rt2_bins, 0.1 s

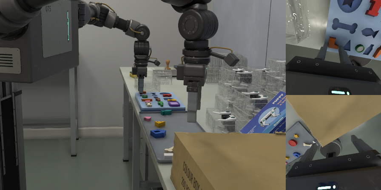R 582 -206 204, 0 0 -100, 0 -100 0, 110. L 236 729 45, 0 -1 -100, 32 -95 0, 37. Camera 656 -1138 452, -21 95 -22, 98 22 2

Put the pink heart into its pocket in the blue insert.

0 128 128 128 128 128 128 0 129 125 133 129 128 127 169
